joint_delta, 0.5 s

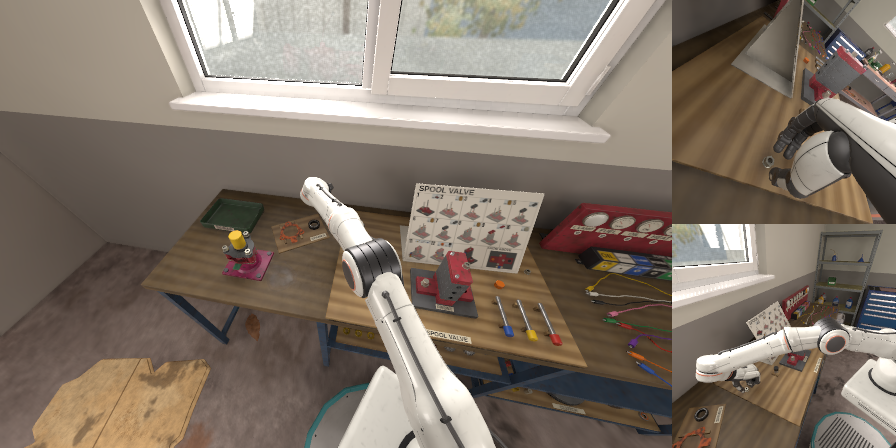R joints -57 69 41 -67 118 95, 526 500 57, 1 0 -100, 26 -97 0, 25, tips 22 43 177, 34 89 178, 9 90 178, -14 57 94, -31 55 85. Torso joints 591. Base. Camera 7 206 807, 56 39 -73, 58 -82 0

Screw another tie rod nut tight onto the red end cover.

R490426646532320511499t500500500l500500500
